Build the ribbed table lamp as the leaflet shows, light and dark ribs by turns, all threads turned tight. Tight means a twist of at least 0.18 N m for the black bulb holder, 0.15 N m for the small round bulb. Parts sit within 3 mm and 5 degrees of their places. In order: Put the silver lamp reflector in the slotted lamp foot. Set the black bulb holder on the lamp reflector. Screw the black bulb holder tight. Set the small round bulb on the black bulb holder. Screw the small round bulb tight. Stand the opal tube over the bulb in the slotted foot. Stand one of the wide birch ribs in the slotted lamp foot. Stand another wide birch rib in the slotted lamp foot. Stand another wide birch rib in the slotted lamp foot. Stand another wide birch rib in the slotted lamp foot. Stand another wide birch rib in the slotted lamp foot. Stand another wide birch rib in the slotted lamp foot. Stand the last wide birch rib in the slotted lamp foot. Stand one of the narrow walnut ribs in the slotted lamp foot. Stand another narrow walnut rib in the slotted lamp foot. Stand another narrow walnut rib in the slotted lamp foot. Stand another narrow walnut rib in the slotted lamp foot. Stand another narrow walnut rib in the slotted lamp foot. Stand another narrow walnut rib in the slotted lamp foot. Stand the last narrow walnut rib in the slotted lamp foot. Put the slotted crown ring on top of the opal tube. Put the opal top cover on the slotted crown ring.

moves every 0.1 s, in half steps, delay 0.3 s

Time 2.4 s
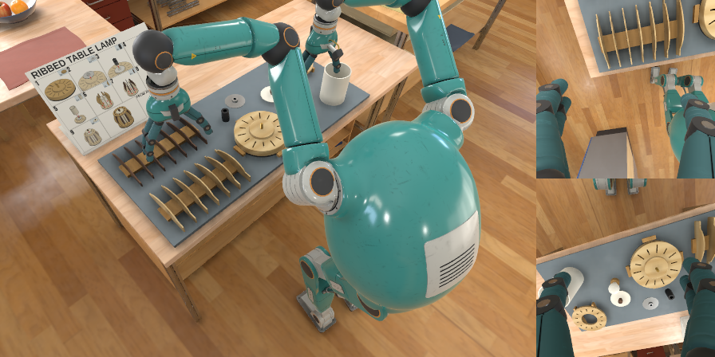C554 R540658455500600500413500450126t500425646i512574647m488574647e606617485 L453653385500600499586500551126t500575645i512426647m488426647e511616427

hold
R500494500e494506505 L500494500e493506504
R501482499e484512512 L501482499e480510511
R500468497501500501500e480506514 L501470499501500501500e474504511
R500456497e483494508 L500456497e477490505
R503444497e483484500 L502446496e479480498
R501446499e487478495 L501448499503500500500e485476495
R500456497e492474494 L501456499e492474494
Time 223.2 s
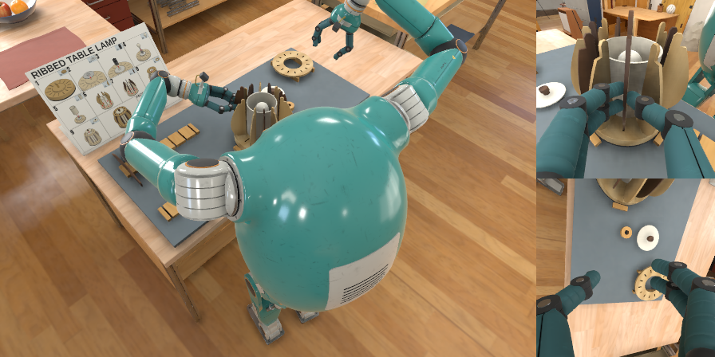C554 R555664497469594513419467550059t500461646i512538647m488537647e631644461 L478699468594533497496501400000t500508645i512492647m488492646e423672396

hold
hold
L500516500
L500530500t500491496i500508497m500507497
L500524500t500497499i500503499m500503499
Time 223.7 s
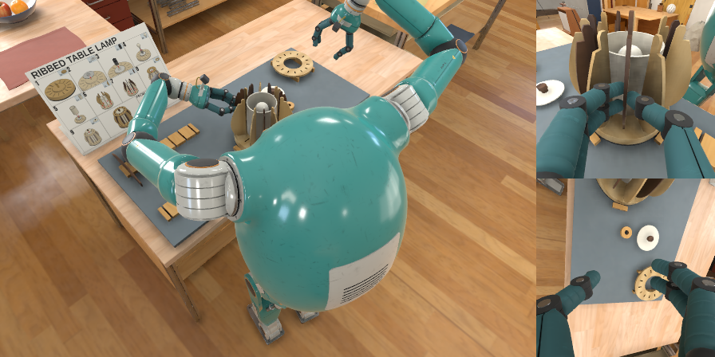C554 R555664497469594513419467550059t500461646i512538647m488537647e631644461 L478701468594533497496501400000t500508645i512492647m488492646e424673396

L500510500t500501500i500499500m500499500
L496502501t500502500i500498500m500498500
L487498502t500503500i500497500m500496500e497490503
L456490505t500504500i500496500m500496500e494478511
L426484508495498503500e494468513
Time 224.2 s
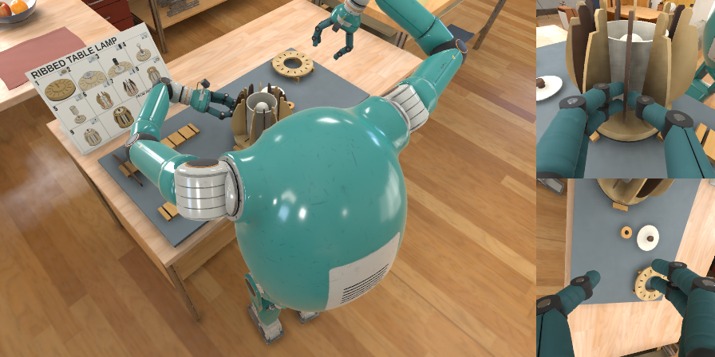C554 R555664497469594513419467550059t500461646i512538647m488537647e631644461 L477705468594533497496501400002t500510646i512491647m488491647e425674397

L411490494470486515500t500504500i500496500e472462495
L410500479446472531500
L409506468435462540500m500499500
L416510462430456542500
L418512461431450543500
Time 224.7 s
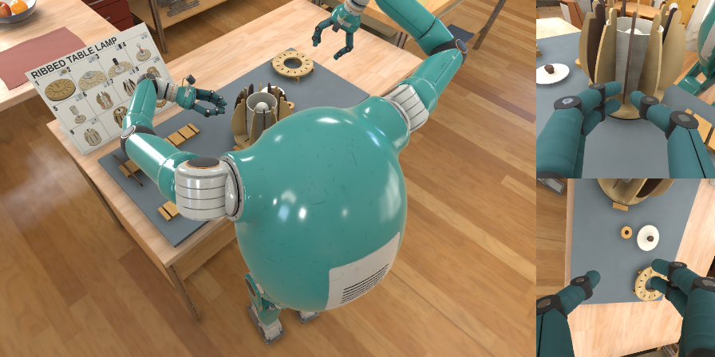C554 R555664497469594513419467550059t500461646i512538647m488537647e631644461 L458704467590544499508480402012t500515646i512486647m488486647e419666395

L421512460436446542500
L421510458438442543500
L422510456442438544500e466444462
L424510454448434544500e470442463
L425512453452432545500
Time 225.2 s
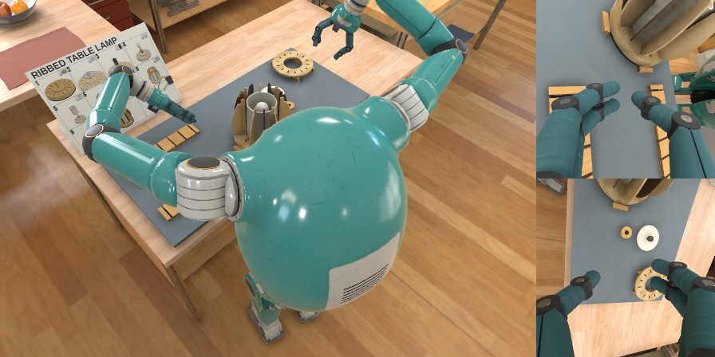C554 R555664497469594513419467550059t500461646i512538647m488537647e631644461 L435707456566575499564443448013t500516646i512485647m488486647e405653383

L426510451456430545500
L428510449460428546500
L429510447464426547500
L433512449468426546500
L445526457477440539500
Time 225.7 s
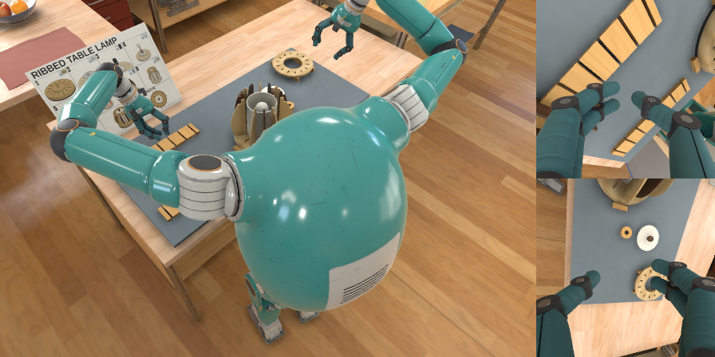C554 R555664497469594513419467550059t500461646i512538647m488537647e631644461 L413711442532595493592471525013t500516646i512485647m488486647e399640374

L460538468486456529500
L480528483493476515500
L493508496
hold
hold
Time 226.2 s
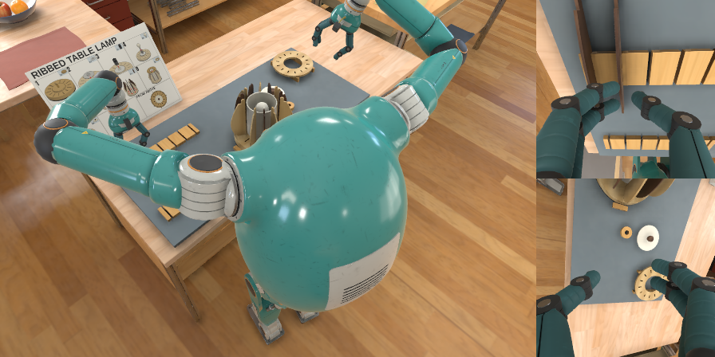C554 R555664497469594512419467550059t500461646i512538647m488537647e631644461 L400717432508598484573505568013t500516646i512485647m488486647e398637370

L502512501e503498505
L502526501
L502530501
L502528501499500502500t500495500i500505500m500504500
L500518500t500494500i500506500m500505500
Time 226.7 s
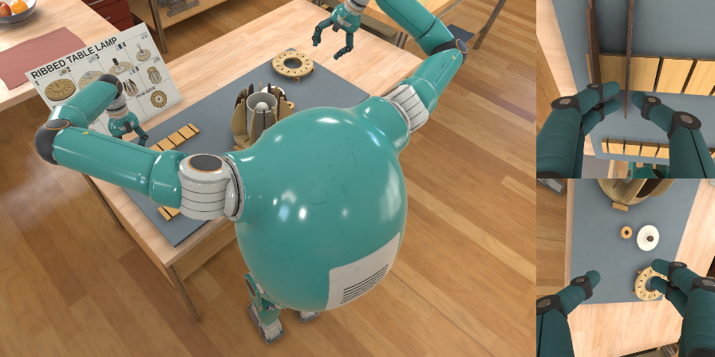C554 R555663497469594513419467549059t500461646i512538647m488537647e631644461 L400720432508598484572505569013t500516646i512485647m488486647e398638371

L500510500i500506500m500505500
Lt500494500i500507500m500505500
Lt500494500i500506500m500505500
Lt500499500i500502499m500505500
Lt500495497i500505497m500504498
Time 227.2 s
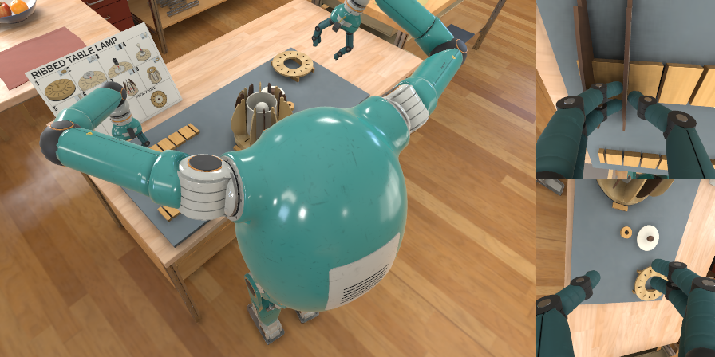C554 R555664497469594513419467550059t500461646i512538647m488537647e631644461 L400725432507598483572506569002t500510646i512491647m488490647e398640372

L500496500t500490494i500509495m500507496
L500466500t500485493i500512495m500509495
L504430501507500498500t500486493i500511495
L521416500530506493500
L543420497554516488500
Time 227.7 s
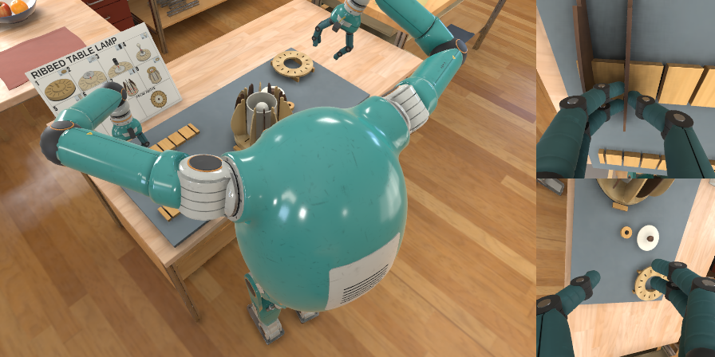C554 R555664497469594512419467550059t500461646i512538647m488537647e631644461 L400722432507598483572506569000t500508645i512492647m488492646e398639371

L564428498575524489500
L577440502585532490500
L582460514587540497500e503480387
L582478525585544502500e506494428
L588488539583546504500
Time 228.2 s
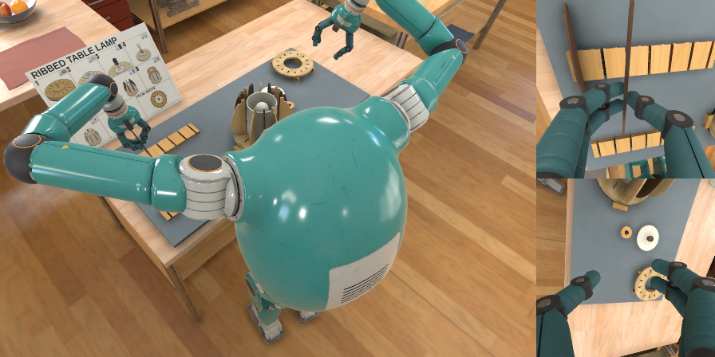C554 R555664497469594513419467549059t500461646i512538647m488537647e631644461 L411702433515595527580473553000t500508645i512492647m488492646e394628342

L593488549580544505500
L601478545568540503500
L608464535556538501500
L617474515550538508500
L621498495548540514500
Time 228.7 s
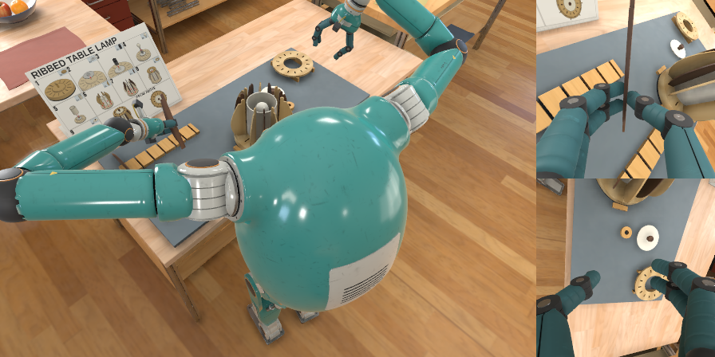C554 R555664497469594512419467550059t500461646i512538647m488537647e631644461 L435695443535554577590459488000t500508645i512492647m488492647e394634335

L615524476549538518500
L610536473548534520500
L597536493535522516500
L579530521518512508500
L555532532507506504500
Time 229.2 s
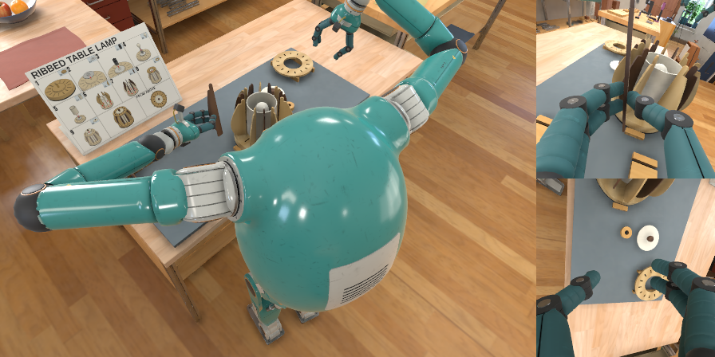C554 R555664497469594513419467550059t500461646i512538647m488537647e631644461 L467693443560522577580487442000t500508645i512492647m488492647e396658339

L533534528
L515522513
hold
L500500500
hold
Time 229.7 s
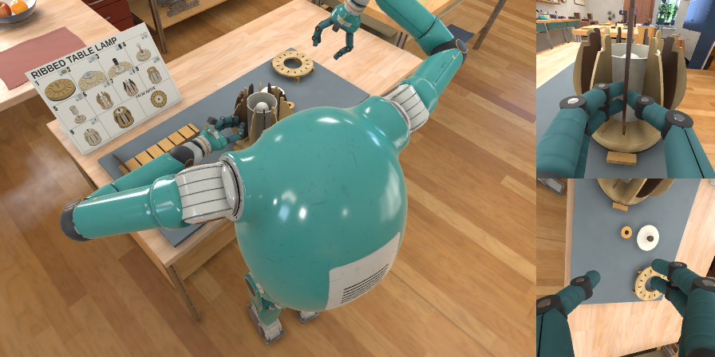C554 R555664497469594513419467550059t500461646i512538647m488537647e631644461 L484702448565516574575500434000t500508645i512492647m488492647e403677347

L500502500t500488494m500510495
L499506502
L499510502498500499500
L499510502
L500510500
L500510500
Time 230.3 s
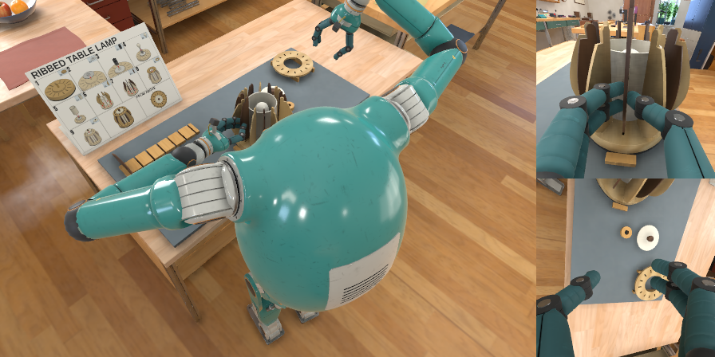C554 R555664497469594513419467550059t500461646i512538647m488537647e631644461 L484703448565517574575499434000t500508645i512492647m488492646e403677347

L500510500
hold
hold
L500500500
hold
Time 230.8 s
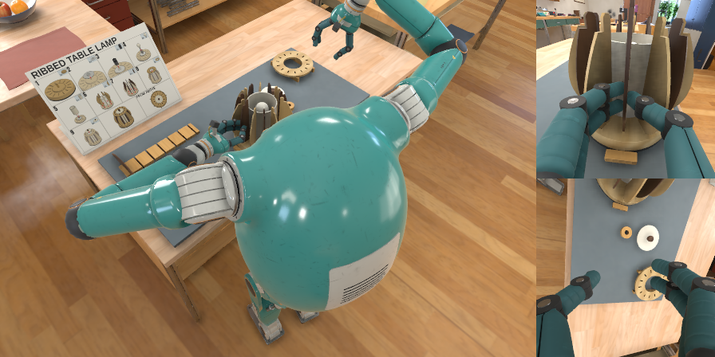C554 R555664497469594513419467550059t500461646i512538647m488537647e631644461 L484706449565517574575499434000t500508645i512492647m488492646e403677348

L500502500
L500516500
L500530500t500491496i500508497m500508497
L500524500t500497499i500503499m500503499
Lt500501500i500499500m500499500
L497500497t500502500i500498500m500498500
L490498491t500503500i500497500m500497500
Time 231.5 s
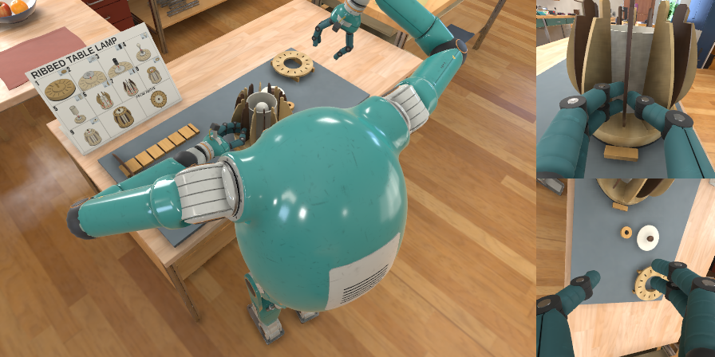C554 R555664497469594513419467550059t500461646i512538647m488537647e631644461 L484710449565517574575499434000t500508645i512492647m488492646e403678349

L466490470t500504500i500496500m500496500e477462474
L437484454495498503500e464428457
L407486470475488513500t500504500i500496500m500497500e464406457
L385490498460476521500e472404470
L376502506466470521500e484432465
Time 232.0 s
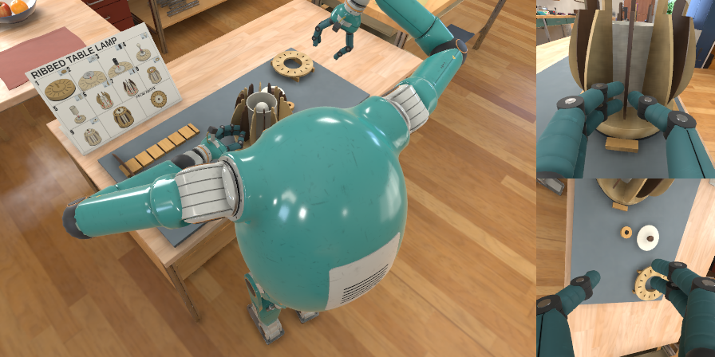C554 R555664497469594512419467550059t500461646i512538647m488537647e631645461 L479709444565518574576499434007t500513646i512489647m488488647e399669343

L373512503481470519500m500499500e496466454
L374516493494472519500e503486446
L372516486497472522500e506494443
L373510484479468525500
R500498500 L376498487457460524500
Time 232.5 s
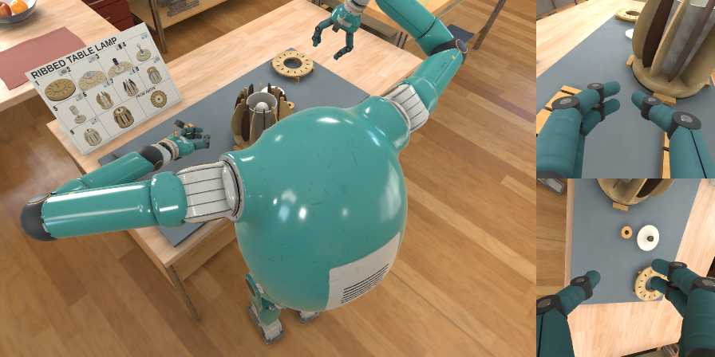C554 R555664497469594513420467550059t500461646i512538647m488537647e631644461 L446709442541546579589499454013t500516646i512485647m488486647e395653331

L385492486441446512500
L395494479432434501500
L411498469432428490500
L426500463436424483500
L443502463442422479500
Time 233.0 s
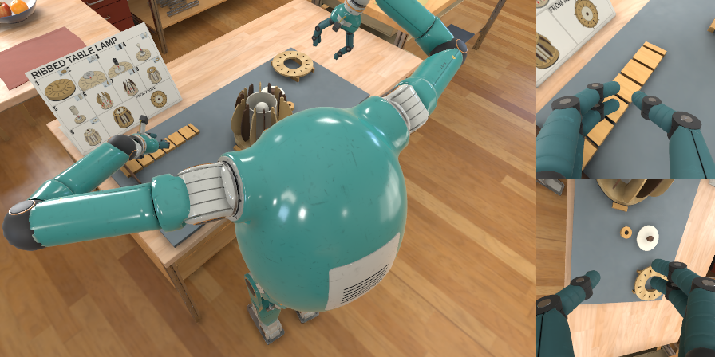C554 R555664497469594513419467550059t500461646i512538647m488537647e631644461 L411711437501576565599506491013t500516646i512485647m488486647e394646331

L457506465444424478500e501506574
L472524470453436483500
L483536480466452487500
L493528489481472494500
L499508497
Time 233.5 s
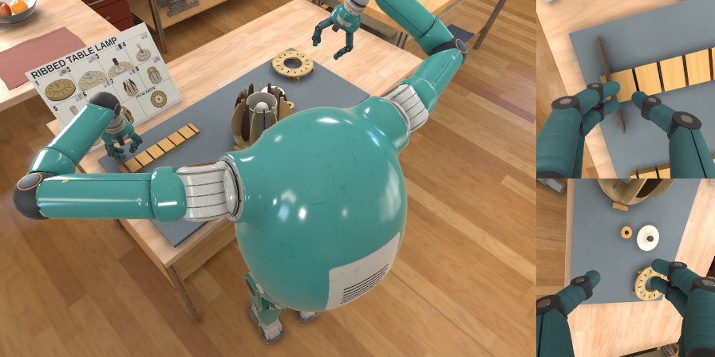C554 R555663497469594513419467549059t500461646i512538647m488537647e631644461 L393714425492600505579503561013t500516646i512485647m488486647e394647349

hold
hold
L502512501
L500522500
L501526498
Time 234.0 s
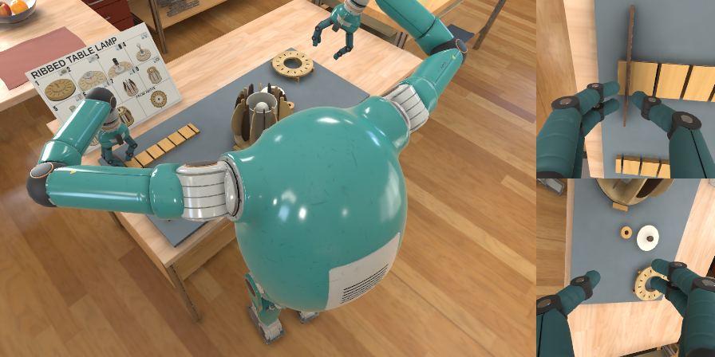C554 R555663497469594513419467549059t500461646i512538647m488537647e631644461 L392718424495600496571506570013t500516646i512485647m488486647e394650352

L503524499500502500500t500495500i500505500m500504500
L502518501t500494500i500506500m500505500
L500510500i500506500m500505500
L500504500t500494500i500507500m500505500
Lt500494500i500506500m500505500
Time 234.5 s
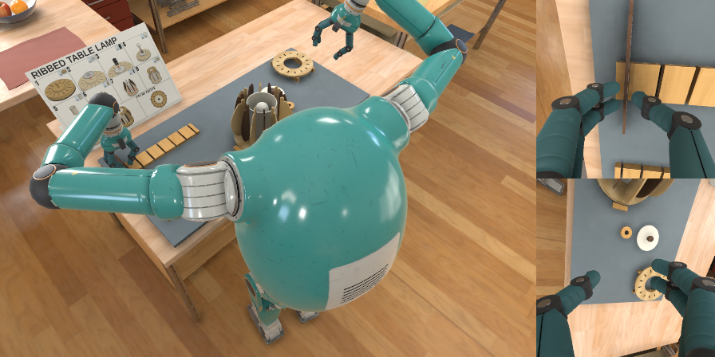C554 R555664497469594513419467550059t500461646i512538647m488537647e631644461 L392723423495600496572506569010t500514646i512487647m488487647e395652353

Lt500499500i500502499m500505500
Lt500496498i500505498m500503499
L500496500t500491495i500509496m500506497
L500466500t500486492i500512494m500509495
L500430500t500486493
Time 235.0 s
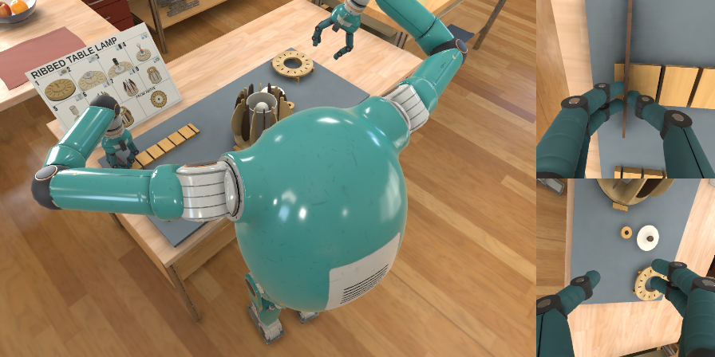C554 R555663497469594513419467550059t500461646i512538647m488537647e631644461 L392724424495600496572506569001t500510647i512491648m488492648e395653353

L500410500t500486493i500512494m500510495
L500412500i500511495
L500446500
L498482499
hold
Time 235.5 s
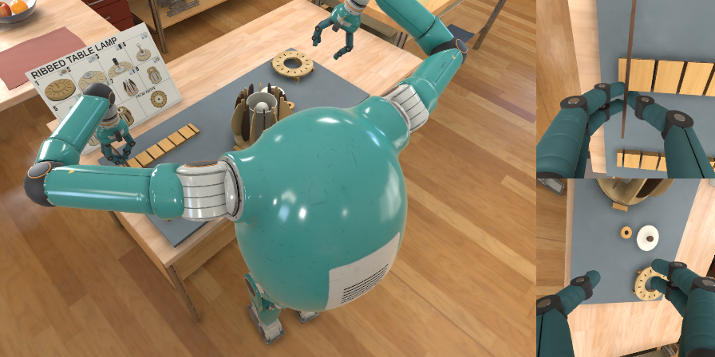C554 R555663497469594513419467549059t500461646i512538647m488537647e631644461 L392709423495600496572506569000t500508645i512493647m488492646e394645351

L499500502
hold
hold
B499499501
B498497504
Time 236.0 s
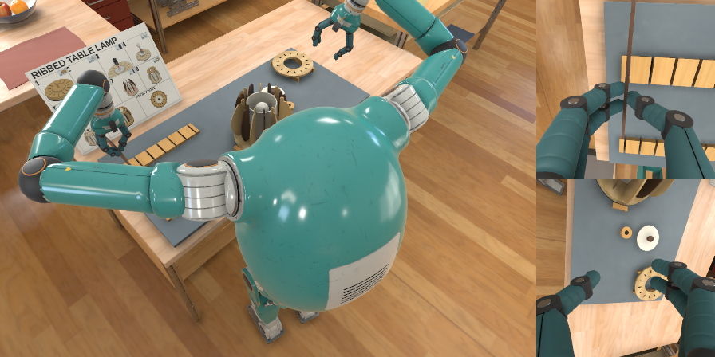C554 R555664497469594513419467550059t500461646i512538647m488537647e631644461 L392704423495600496572506569000t500508645i512493647m488492646e394644352

B496494509
B494491514
B492487518
B490484522
B488482526
B487479530
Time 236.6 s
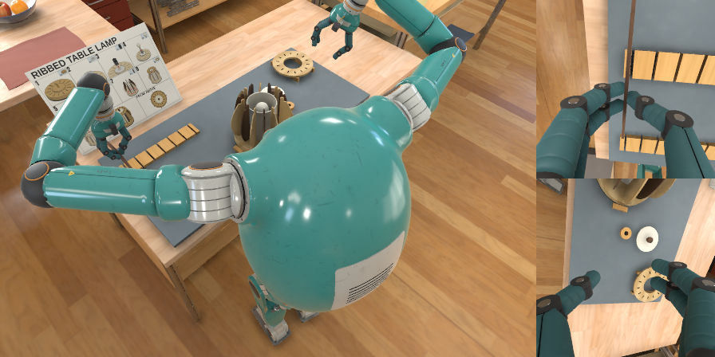C554 R554663498469594511417467546059t500461646i512538647m488537647e632644465 L394704417495600496569506572000t500508645i512493647m488492646e399644346

B485476534
B483473538
B482471541
B481469544
B480467547
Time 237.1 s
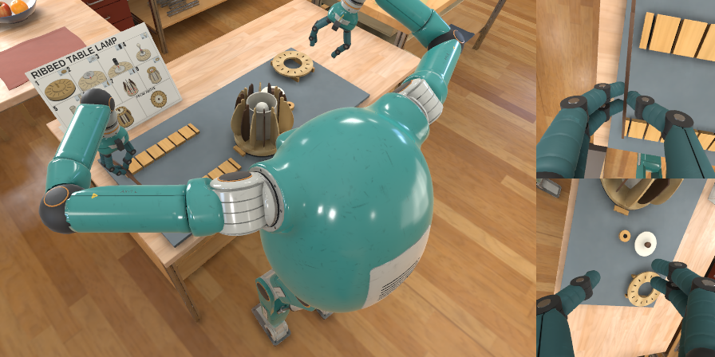C554 R552664499468594508413468537059t500461646i512538647m488537647e633644476 L402704402496600495561506579000t500508645i512493647m488492646e417644329

B479466549
B478464551
B477463553
B477462555
B477461555
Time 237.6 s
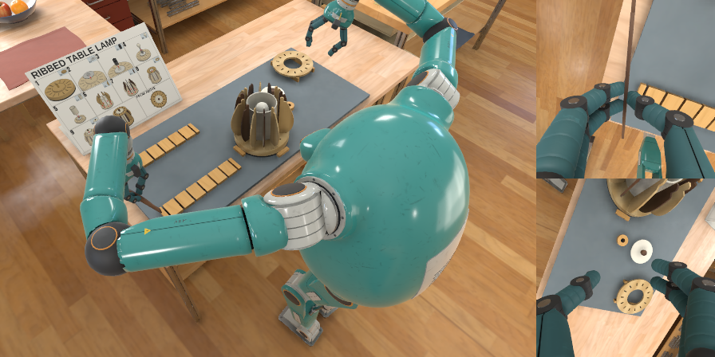C554 R549664500467594502408468521059t500461646i512538647m488537647e633644493 L418704378497600495546506589000t500508645i512493647m488492646e447644309

B476460556
B476460556
B476460556
B477461556
B477461555
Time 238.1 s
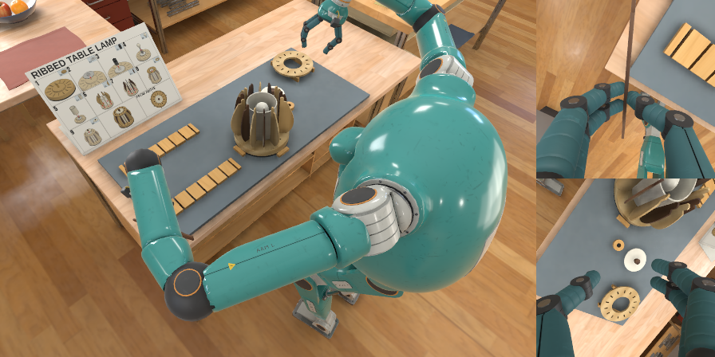C554 R544664501468594495405468501059t500461646i512538647m488537647e628644511 L443704354498600494526506596000t500508645i512493647m488492646e486644292

B477462553
B478464552
B479465550
B479466548
B480468545
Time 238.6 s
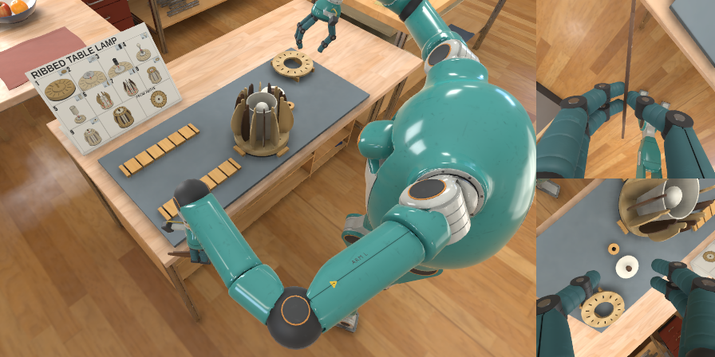C554 R540664501469594488407468481059t500461646i512538647m488537647e620644529 L472704336499600494505506600000t500508645i512493647m488492646e527644284

B482471542
B483473539
B485475535
B486478531
B488481528
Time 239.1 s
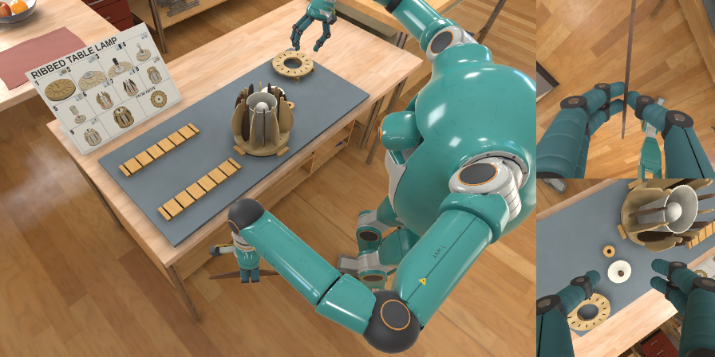C554 R537663500472594483413467464059t500461646i512538647m488537647e610644541 L501704325500600494486506599000t500508645i512493647m488492646e560644285

B489484524
B491487519
B493490515
B495493511
B497496506
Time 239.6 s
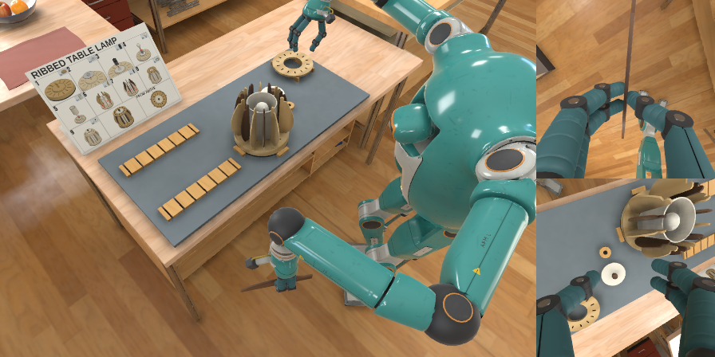C554 R535663500474594480417467455059t500461646i512538647m488537647e604644548 L517704322501600494476506597000t500508645i512493647m488492646e580644287

hold
hold
L493508550506518519500
L487516602511536539500
L491516622515540544500
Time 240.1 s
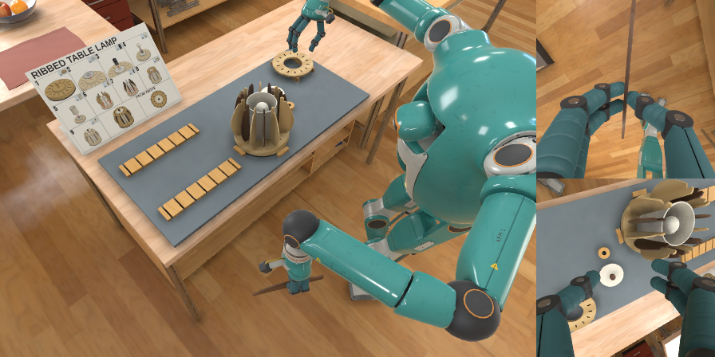C554 R534663499474594479418467453059t500461646i512538647m488537647e603644549 L521704321501600494474506596000t500508645i512493647m488492646e584644288

L493512622519538545500
L494510619521534547500
L494510619524532548500e511544502
L497510621528530550500e510556508
L499508622528528550500e511572516
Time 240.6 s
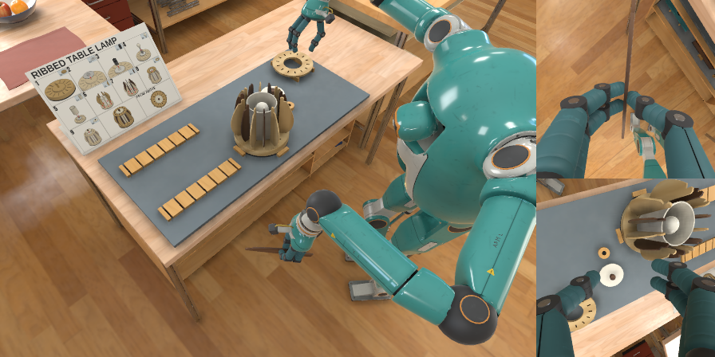C554 R534664499474594479418467453059t500461646i512538647m488537647e603644549 L517707350466594511506490599000t500508645i512493647m488492646e587652288

L505506621527526548500
L509500620526524550500
L517500621524522550500
L523494622522518549500e543636573
L527490619517510548500
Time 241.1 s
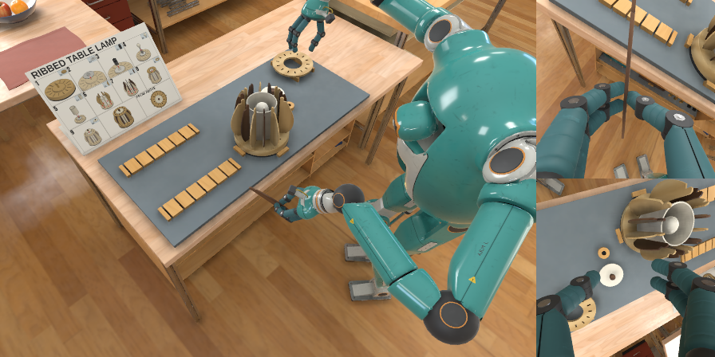C554 R534663499474594479418467453059t500461646i512538647m488537647e603644549 L517708384437564544539478589000t500508645i512493647m488492646e590674294

L529486617515504548500
L531484618511496545500
L533482620508490539500e567594646
L535476620504486534500t500487495m500511495e564570653
L532472614501484528500e560546651
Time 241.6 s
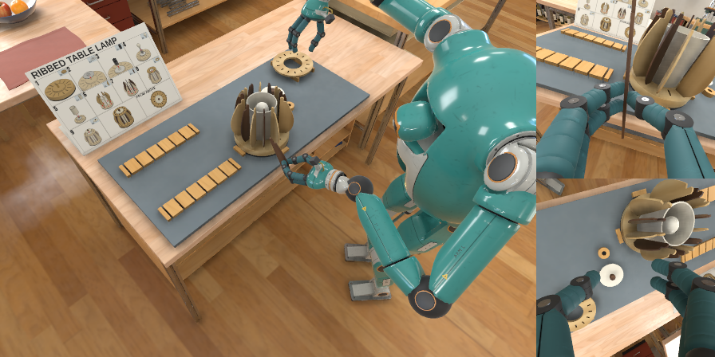C554 R534663499474594479418467453059t500461646i512538647m488537647e603644549 L523705417423523559558486580000t500508645i512493647m488492646e604708322

L500482594501486518500e526520623
L467496572502492510500e490498587
L460518544e485494552
L470528524
L485524509
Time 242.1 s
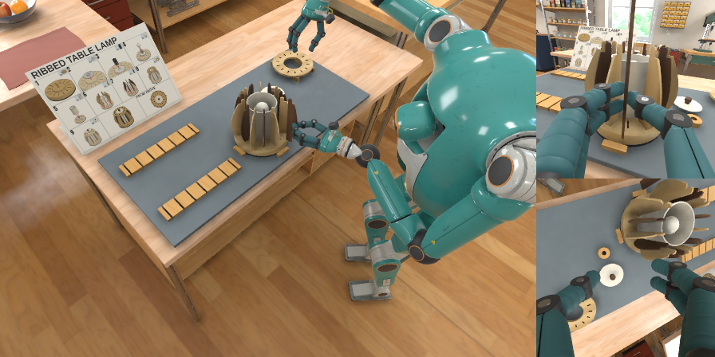C554 R534663499474594479418467453059t500461646i512538647m488537647e603644549 L527700447413501549549498587000t500508646i512493647m488492646e613718357

hold
hold
hold
L500504498498502500500
L499508496498504502500e510502498
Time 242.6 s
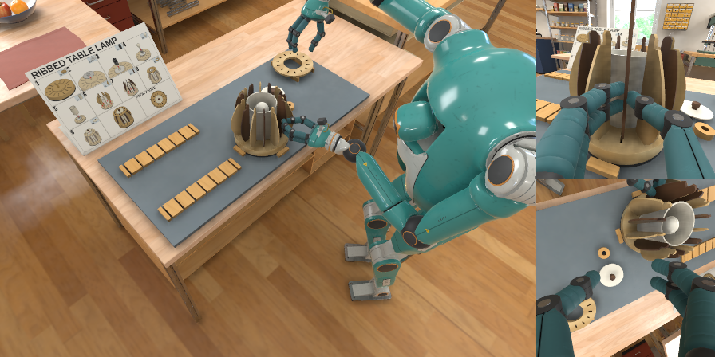C554 R534663499474594479418467453059t500461646i512538647m488537647e603644549 L522704451413500549549498587000t500508646i512493647m488492646e612718361

L497510496e520504506
L500510498e518504511
L500508500
L500510500
hold
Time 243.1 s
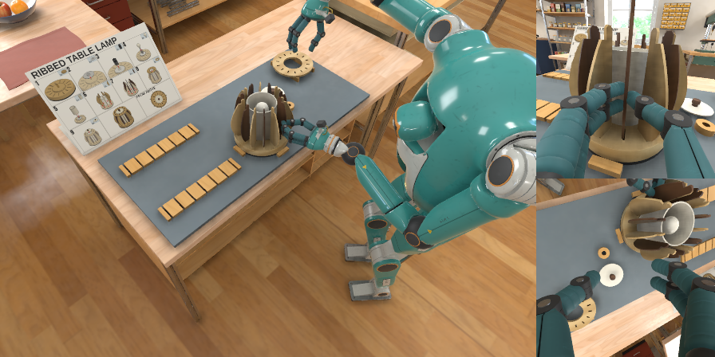C554 R534664499474594479418467453059t500461646i512538647m488537647e603644549 L522706451414499551551499586000t500508646i512493647m488492646e615718362

hold
hold
R499538537498532490500 L500516500e521502514
R498578574496564478500 L498530500t500490495i500508497m500508496e540504529
R503590589497572474500 L500524502t500497499i500503499m500503499
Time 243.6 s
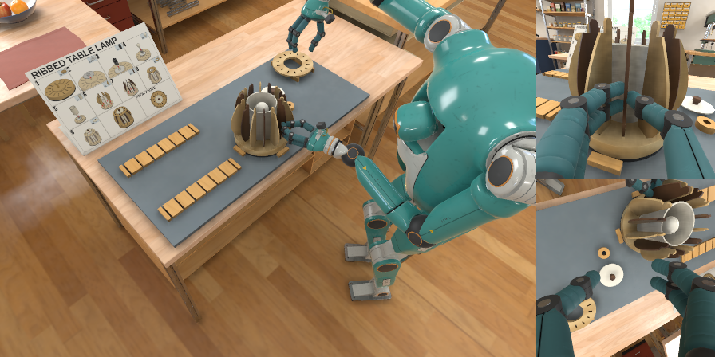C554 R534664499474594479418467453059t500461646i512538647m488537647e603644549 L522707451414499551551499586000t500508646i512493647m488492646e616719363

R507586588499572474500 L500508500t500501500i500499500m500499500
R511584588501572473500 L501502496t500502500i500498500m500498500
R513584589503570473500 L511500492t500503500i500497500m500497500
R517582590506570478500 L536490475t500504500i500496500m500496500
R519584588507570482500 L554480453497504505500t500505499i500495499m500496500
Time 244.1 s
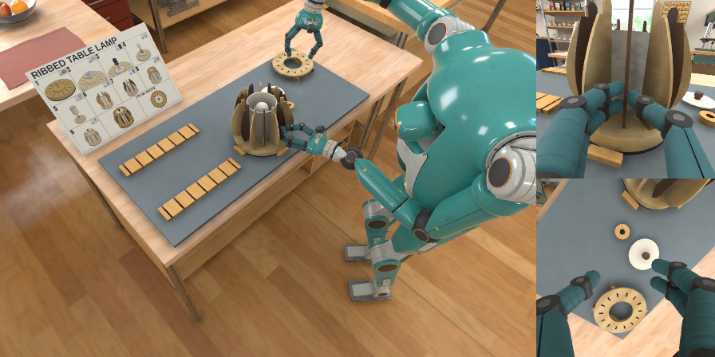C554 R536686522487599491402488515059t500461646i512538647m488537647e612647552 L522712451414499551551499586002t500510646i512491648m488491647e622719366

R521582588508570486500 L538476423485520525500
R518580584508566490500 L509472397472534544500t500502499i500498499
R514578562507550493500 L492468385463542550500e438456316
R510572539505532495500 L489466388457546551500
R506546519504516499500 L489462392454544546500
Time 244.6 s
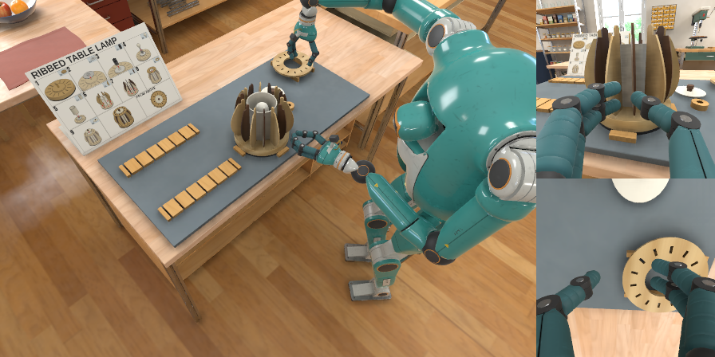C554 R542709547500600500432500573059t500461646i512538647m488537647e616652552 L530706434422492562560518578012t500515645i512486647m488487647e622719340

R503518506 L490462396451540540500
L492462396448538536500
L491458392442538536500
L491452388437536534500e469332412
L493450387433534531500e486336436
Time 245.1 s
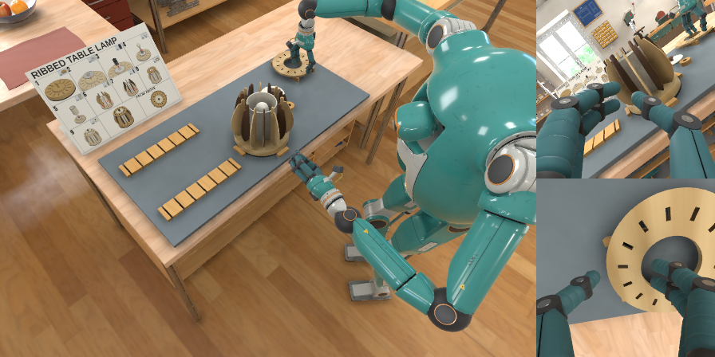C554 R543719553502600502444499583059t500461646i512538647m488537647e616657551 L529697405456502590565570530012t500515645i512486646m488486647e603689297

L497448387430534530500
L499446388430532528500
L501450388429528524500
L503450387429526524500
L503450389429526524500
